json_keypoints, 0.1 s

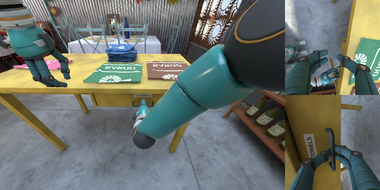R 564 -4 689, 93 0 -37, -37 1 -93, 0, tips 0 -7 145, 12 7 146, -12 7 146. L 476 265 899, 17 0 -99, 99 0 17, 22, tips 0 20 145, 12 -19 146, -12 -19 146. Base. Head 0 38. Camera 195 0 1053, 79 0 -62, 0 -100 0
{"right": {"points": [452.5, -4.3, 733.2, 567.9, -3.9, 698.6, 560.6, -3.7, 680.0], "thumb": [0.0, -7.4, 144.9], "index": [11.5, 6.6, 146.1], "middle": [-11.5, 6.8, 146.4]}, "left": {"points": [455.5, 264.4, 1017.4, 496.3, 264.6, 902.6, 454.7, 264.7, 895.6], "thumb": [0.0, 20.1, 145.3], "index": [11.5, -19.2, 146.3], "middle": [-11.5, -19.2, 146.4]}, "base": [0.0, 0.0, 0.000], "head": [0.000, 0.665]}

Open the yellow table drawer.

{"right": {"points": [442.8, -4.3, 733.8, 557.9, -3.9, 698.6, 550.5, -3.6, 680.0], "thumb": [0.0, 15.8, 130.5], "index": [11.5, -9.8, 136.6], "middle": [-11.5, -10.6, 136.8]}, "left": {"points": [455.2, 264.4, 1017.6, 496.2, 264.5, 902.8, 454.4, 264.6, 895.7], "index": [11.5, -19.3, 146.2], "middle": [-11.5, -19.9, 146.1]}, "head": [0.000, 0.662]}
